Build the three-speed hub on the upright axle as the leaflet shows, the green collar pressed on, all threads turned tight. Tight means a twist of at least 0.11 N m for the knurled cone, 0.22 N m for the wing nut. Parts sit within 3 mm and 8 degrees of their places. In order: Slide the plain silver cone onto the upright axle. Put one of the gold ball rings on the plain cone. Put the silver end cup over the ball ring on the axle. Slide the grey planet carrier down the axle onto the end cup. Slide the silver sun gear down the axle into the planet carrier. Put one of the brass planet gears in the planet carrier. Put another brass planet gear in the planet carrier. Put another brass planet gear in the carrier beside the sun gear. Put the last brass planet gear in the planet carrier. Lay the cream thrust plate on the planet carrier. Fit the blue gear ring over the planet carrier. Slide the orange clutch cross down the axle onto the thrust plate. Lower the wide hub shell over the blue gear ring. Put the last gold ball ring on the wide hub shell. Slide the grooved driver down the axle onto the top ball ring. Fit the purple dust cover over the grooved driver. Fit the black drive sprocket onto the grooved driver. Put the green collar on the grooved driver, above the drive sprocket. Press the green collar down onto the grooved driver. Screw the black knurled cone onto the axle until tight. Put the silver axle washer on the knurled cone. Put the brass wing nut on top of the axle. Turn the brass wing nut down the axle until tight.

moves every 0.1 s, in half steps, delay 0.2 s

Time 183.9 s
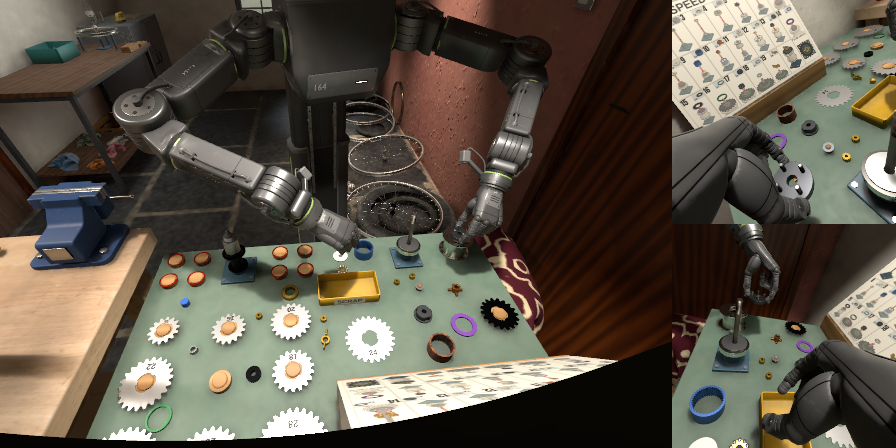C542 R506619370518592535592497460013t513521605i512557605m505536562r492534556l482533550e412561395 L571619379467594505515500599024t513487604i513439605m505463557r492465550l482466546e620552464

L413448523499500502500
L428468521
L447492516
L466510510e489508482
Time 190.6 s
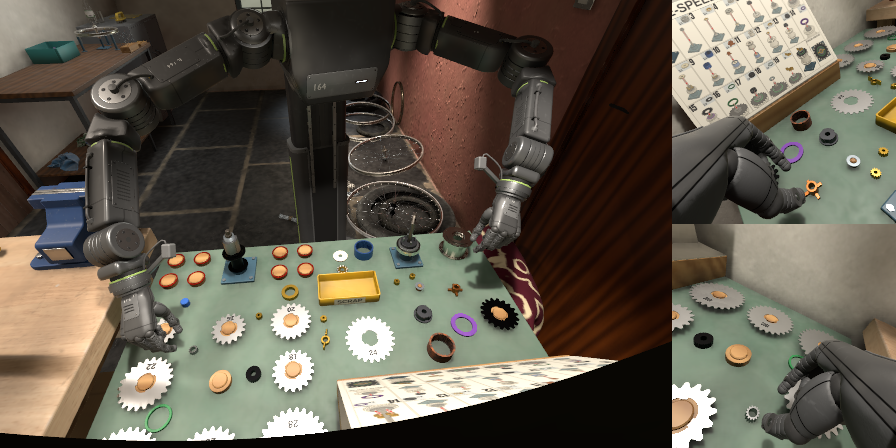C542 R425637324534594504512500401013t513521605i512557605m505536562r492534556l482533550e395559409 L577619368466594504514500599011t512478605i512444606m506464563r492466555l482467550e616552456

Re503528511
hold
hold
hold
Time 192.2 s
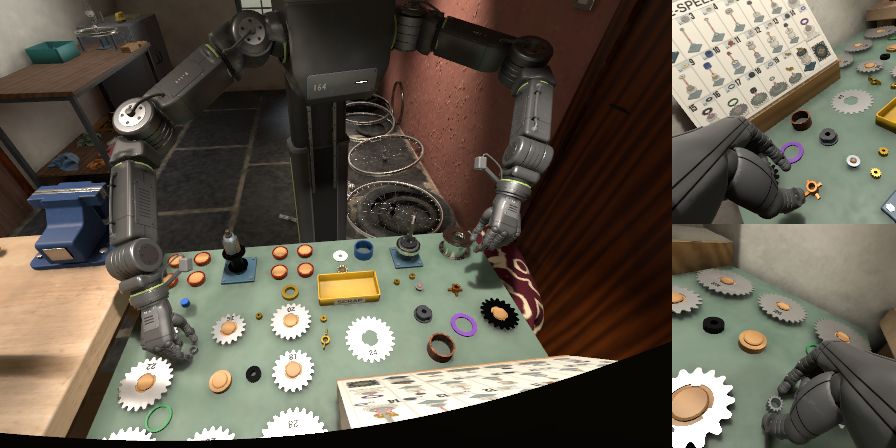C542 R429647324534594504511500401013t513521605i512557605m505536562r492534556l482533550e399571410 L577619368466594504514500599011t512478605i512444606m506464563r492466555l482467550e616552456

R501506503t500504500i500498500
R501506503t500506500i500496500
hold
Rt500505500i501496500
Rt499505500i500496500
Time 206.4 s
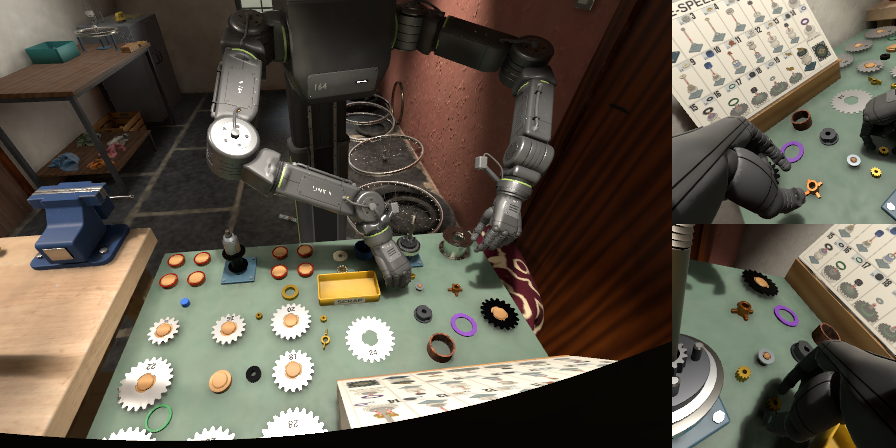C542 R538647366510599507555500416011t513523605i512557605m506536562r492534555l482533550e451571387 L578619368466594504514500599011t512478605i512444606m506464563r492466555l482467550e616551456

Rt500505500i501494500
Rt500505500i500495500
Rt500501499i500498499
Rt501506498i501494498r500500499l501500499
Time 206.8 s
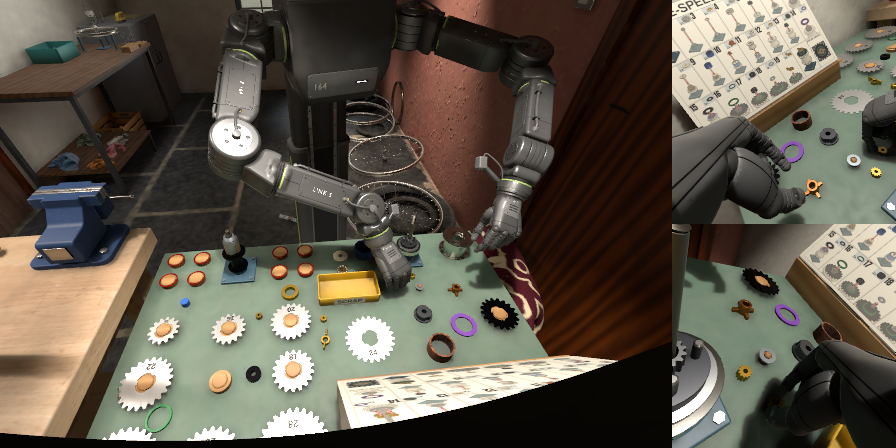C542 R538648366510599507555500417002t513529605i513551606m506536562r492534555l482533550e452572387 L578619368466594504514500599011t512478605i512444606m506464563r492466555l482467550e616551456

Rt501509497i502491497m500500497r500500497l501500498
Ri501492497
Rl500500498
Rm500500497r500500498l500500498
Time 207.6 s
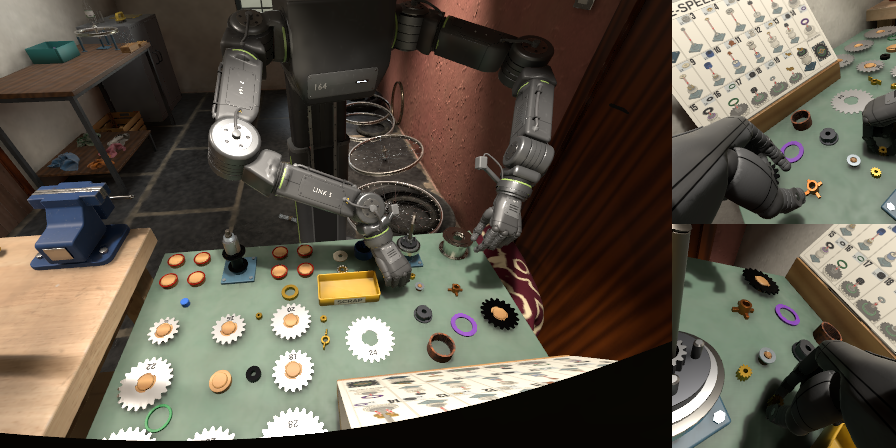C542 R538648366510599507555500416001t513530604i513550605m506536557r492534551l482533546e452572387 L578619368466594504514500599011t512478605i512444606m506464563r492466555l482467550e616551456

R497494501
R499486502
R498478503m500501499r499501499l500501499
R499472506e499480490
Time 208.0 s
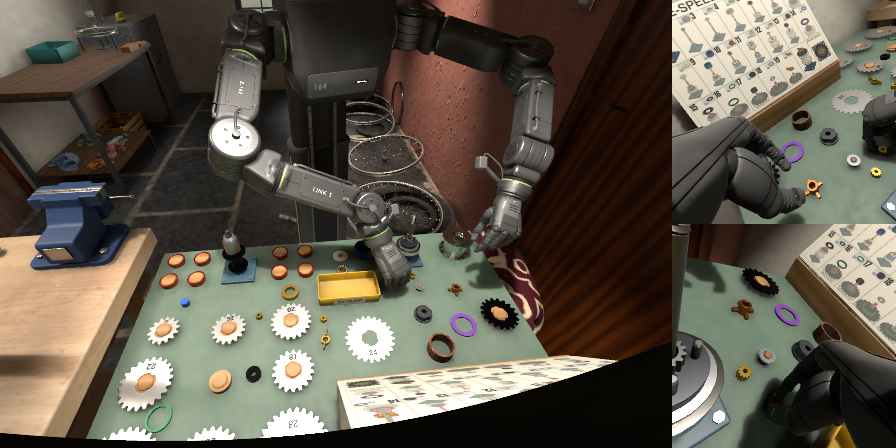C542 R538647366510599507555500416001t513530604i513550605m506536554r492534549l482534545e451572387 L578619368466594504514500599011t512478605i512444606m506464563r492466555l482467550e616551456

R501464514
R503458527
R506450538500506500500r500501499l500500499
R506446550500514500500
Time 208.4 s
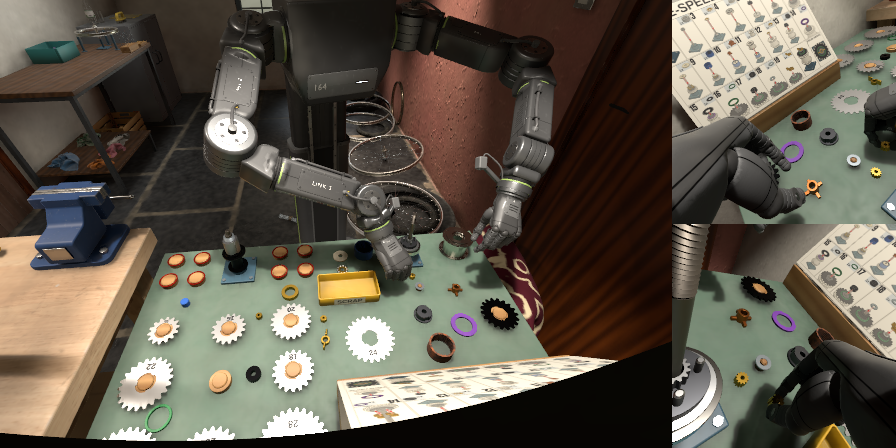C542 R538643367510599507555500417001t513530604i513550605m506537553r491535549l482535544e451569386 L578619368466594504514500599011t512478605i512444606m506464563r492466555l482467550e616552456

R506444557500520500500
R506446561500522500500
R508454558500520500500e522496499
R507464552500516500500
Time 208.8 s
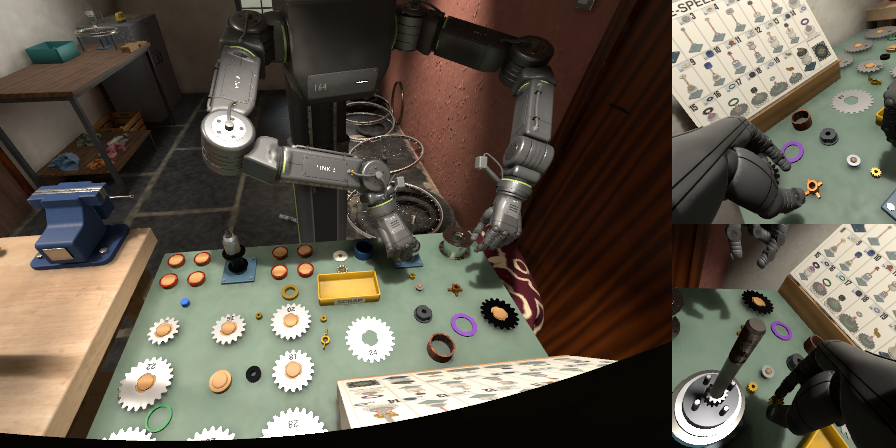C542 R539633375511599506548500412001t513530604i513550605m506537553r491535548l482535543e450568385 L578619368466594504514500599011t512478605i512444606m506464563r492466555l482467550e616552456

R505476542500514500500
R502490533500510500500e522496499
R500498523502508501500e519496499
Re513494498
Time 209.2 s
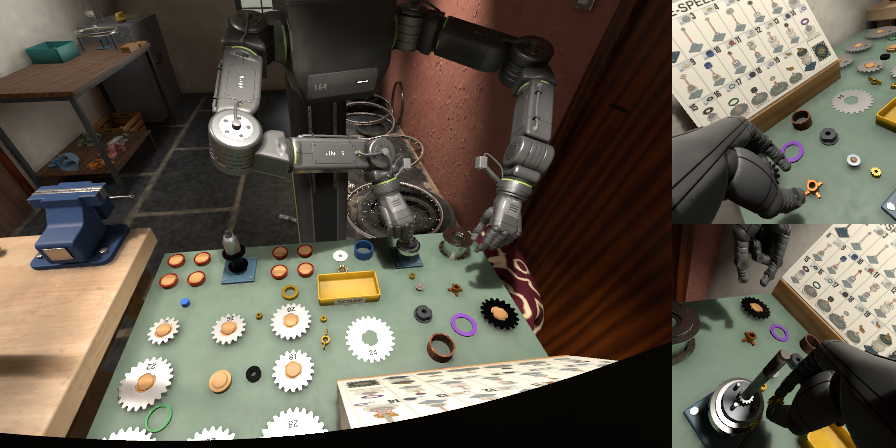C542 R541628384511599504539500408001t513530604i513550605m506537553r491535548l482535543e454567385 L578619368466594504514500599011t512478605i512444606m506464563r492466555l482467550e616552456

hold
hold
hold
R507500504
R512502507e522492499
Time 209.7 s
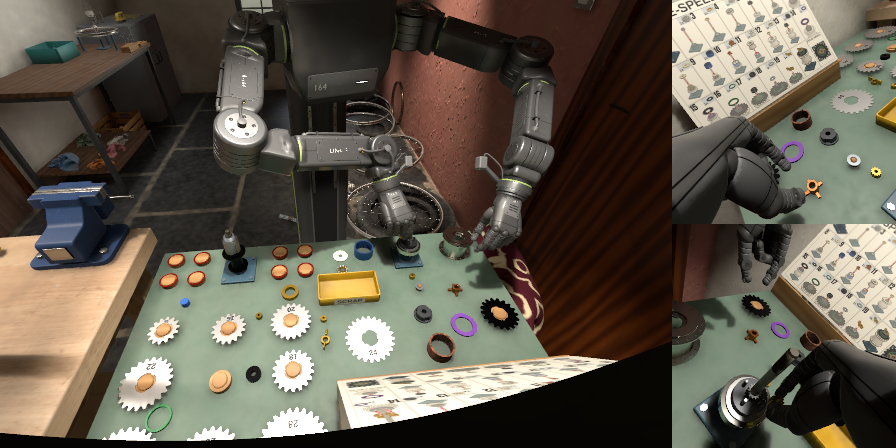C542 R541628386511599505536501407001t513530604i513550605m506537553r491535548l482535543e456567385 L578619368466594504514500599011t512478605i512444606m506464563r492466555l482467550e616552456

R512504507498502499500e524486498
R507504504e518484497
R501508503
R497512501
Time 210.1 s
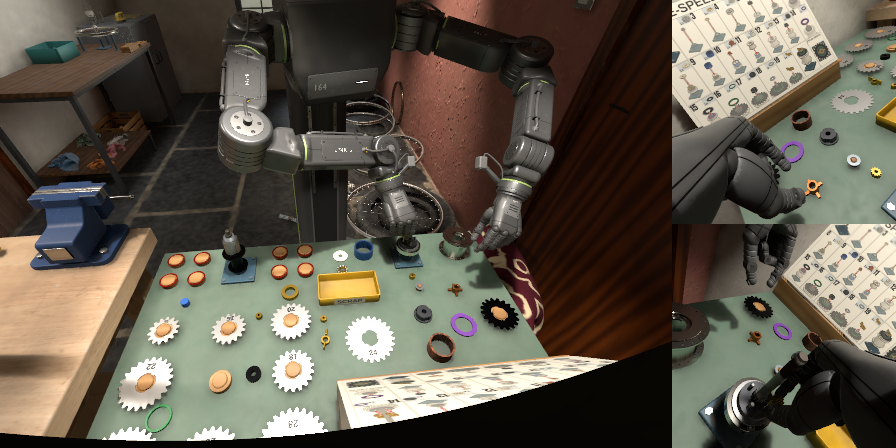C542 R543628386511599504536500407001t513530604i513550605m506537553r491535548l482535543e459566384 L578619368466594504514500599011t512478605i512444606m506464563r492466555l482467550e616552456

R497514501
R497514501
R499514502
R497512501
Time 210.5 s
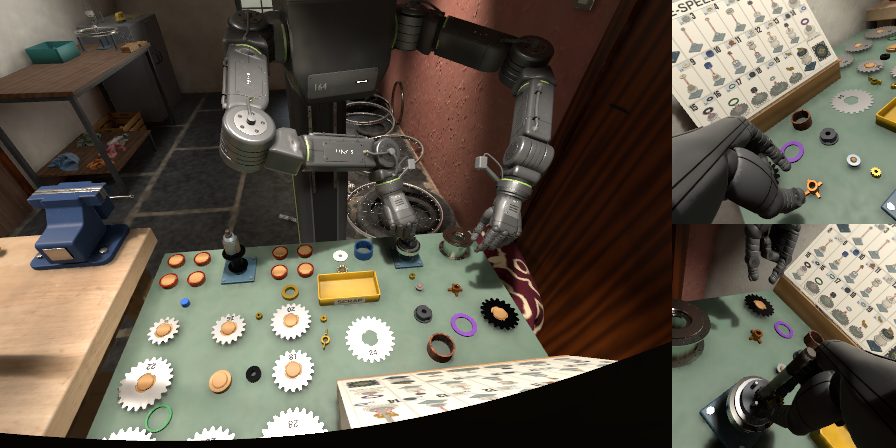C542 R543631386511599504535500406001t513530604i513550605m506537553r491535548l482535543e460565384 L578619368466594504514500599011t512478605i512444606m506464563r492466555l482467550e616552456

R497508501
hold
hold
hold
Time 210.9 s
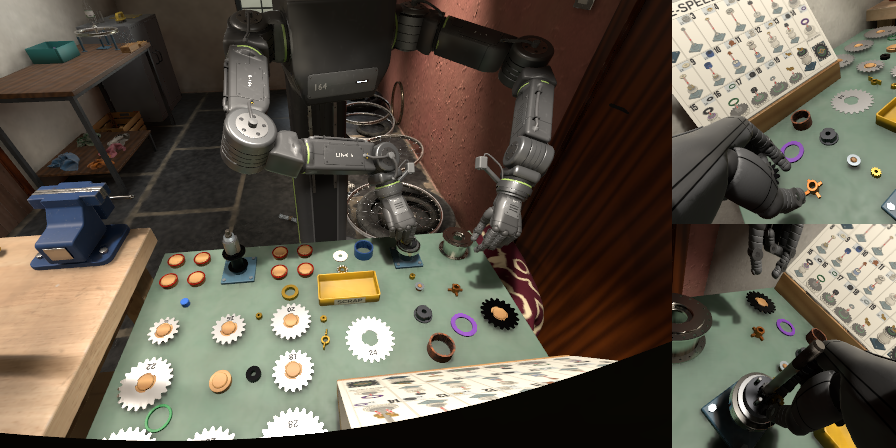C542 R543633386511599504535500407001t513530604i513550605m506537553r491535548l482535543e460567385 L578619368466594504514500599011t512478605i512444606m506464563r492466555l482467550e616552456

hold
Rt500506498i501494498
Rt500502500i500498500
Rt500499500i500501500
Rt500499500i500501500
Rt500498500i500502500
Rt500498500i499503500
Rt500497500i499505500
hold
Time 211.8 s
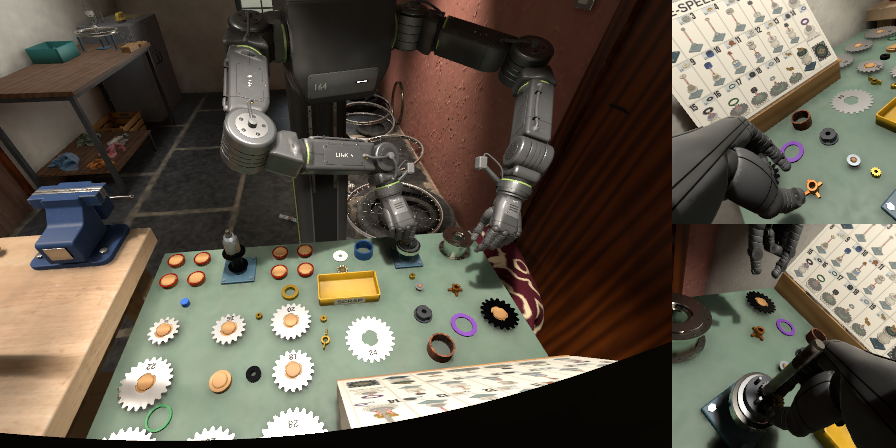C542 R543633386511599504535500407004t513528605i513551605m506537553r491535548l482535543e460567385 L578619368466594504514500599011t512478605i512444606m506464563r492466555l482467550e616552456

Ri500504500
Ri500503500
R499498502500498500500t500499500i500503500
R497490501500494500500
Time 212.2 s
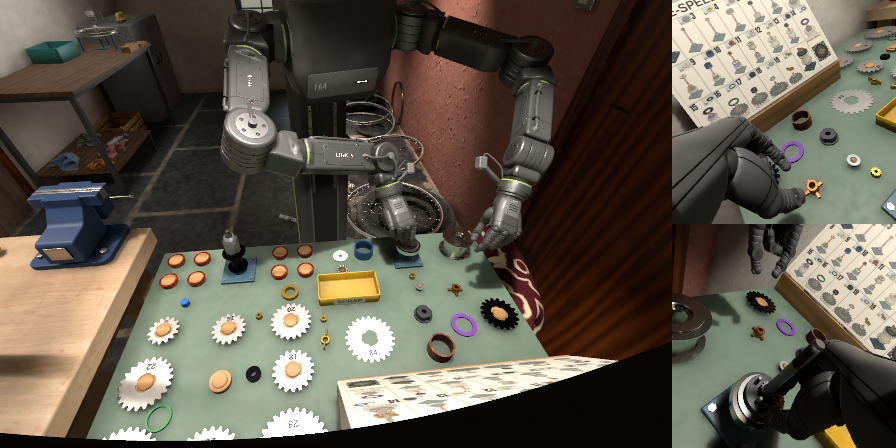C542 R543633386511599504535500407009t512525605i513555605m506537553r491535548l482535543e460567385 L578619368466594504514500599011t512478605i512444606m506464563r492466555l482467550e616552456

R495482497500488500500
R492482486500478500500t500498500i500499500m500499504r500500502l500499503
R486488476500468500500m500500505r500499503
R485498466500460500500m500500505l501498503e466468487
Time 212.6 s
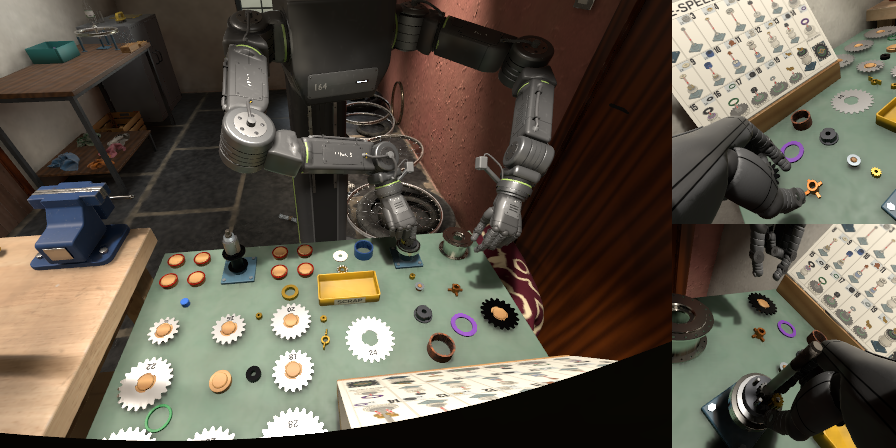C542 R543631386511599505540500408011t512524605i513558605m506537554r491535548l482535543e458565384 L578619368466594504514500599011t512478605i512444606m506464563r492466555l482467550e616552456

R489504459500456500500r500498503l501498503e470466487
R499508458500456500500r500498503e483468490
R508510458500454500500m499500502e498470492
R516508461500454500500r500500502l500500501
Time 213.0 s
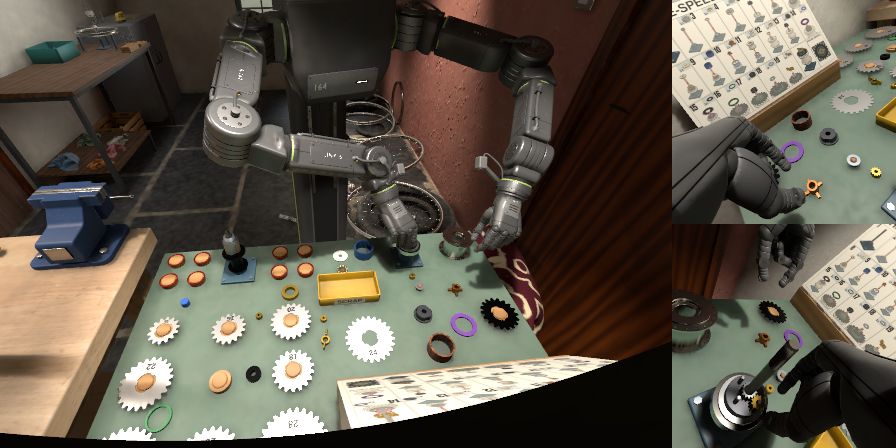C542 R541631380509599507560500420011t512523604i513557605m506537559r492534552l482532547e453559382 L578619368466594504514500599011t512478605i512444606m506464563r492466555l482467550e616552456

R521510464500454500500m500500502
R523510465501454498500m500500502l500500501
R524512467501456498500r500501501
R520512474499464497500l500501501
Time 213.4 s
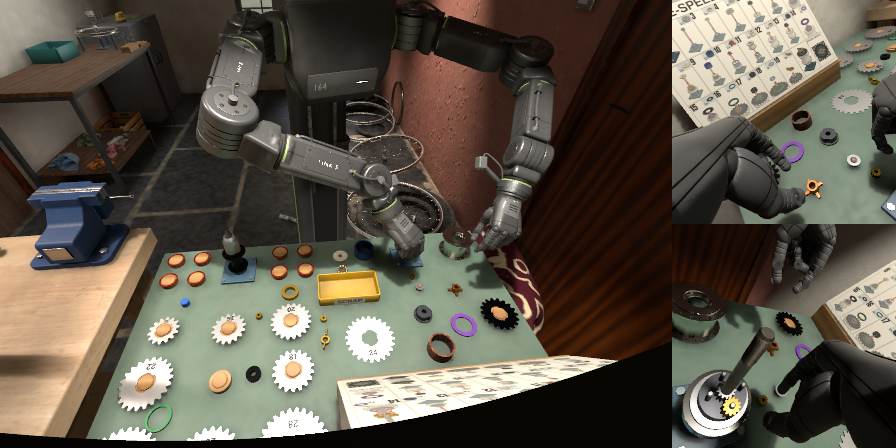C542 R543633374506599510578501437011t512523604i513557605m505537561r492533554l482532549e454556381 L578619368466594504514500599011t512478605i512444606m506464563r492466555l482467550e616552456

R513512482498472499500r500501501
R507508492498484499500r500500501
hold
hold
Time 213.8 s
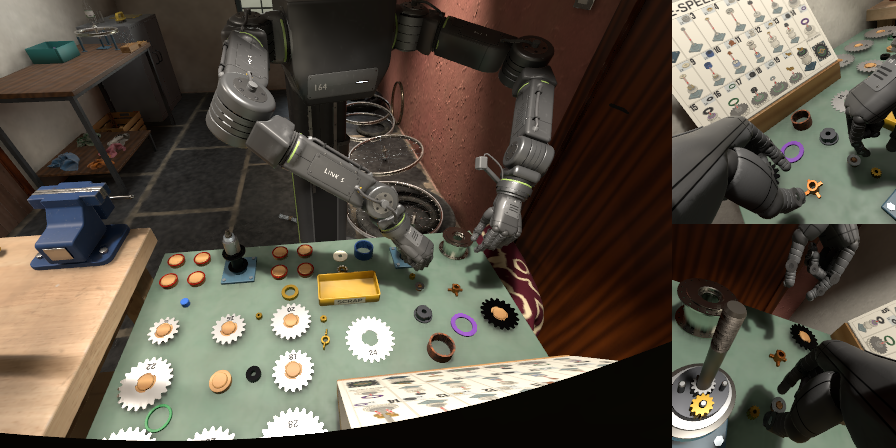C542 R547636369505599511590501457011t512523604i513557605m505537562r492534555l482533550e462550381 L578619368466594504514500599011t512478605i512444606m506464563r492466555l482467550e616552456

R496500502
hold
hold
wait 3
R495498504
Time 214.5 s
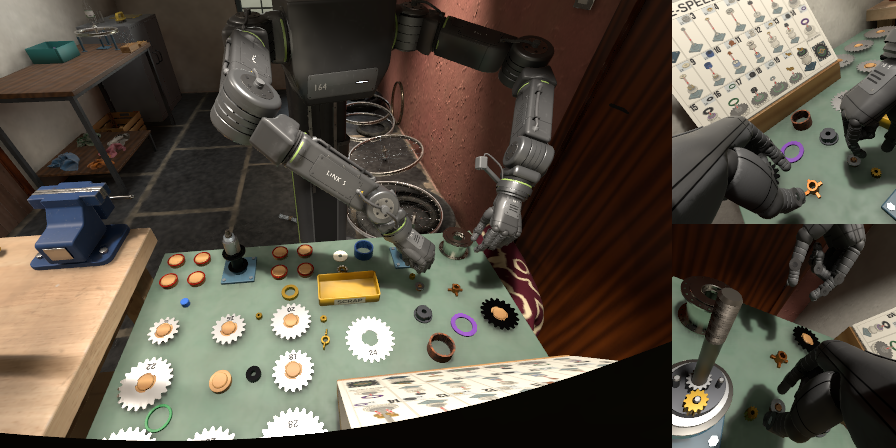C542 R547636368505599511592500460011t512523604i513557605m505537562r492534555l482533550e463549381 L578619368466594504514500599011t512478605i512444606m506464563r492466555l482467550e616552456

hold
hold
R498500503
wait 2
Re495510501
Re485528503
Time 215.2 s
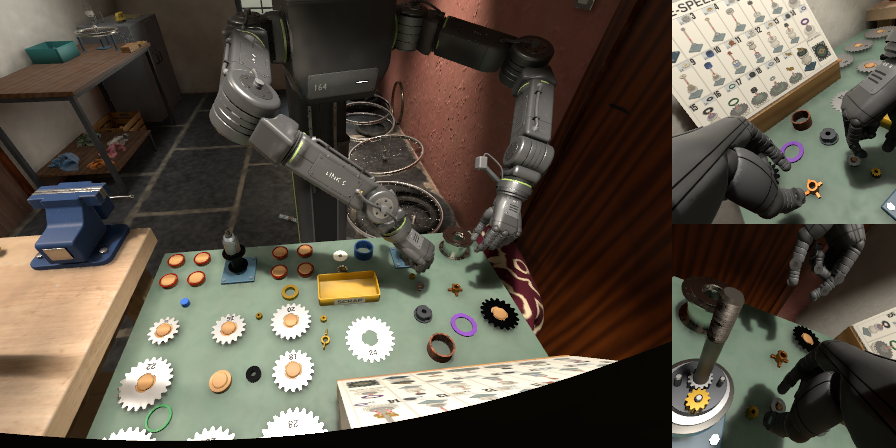C542 R547636368505599511592500460011t512523604i513557605m505537562r492534555l482533550e463549381 L578619368466594504514500599011t512478605i512444606m506464563r492466555l482467550e616552456

Re476542505
Re473550507
hold
Re488524505
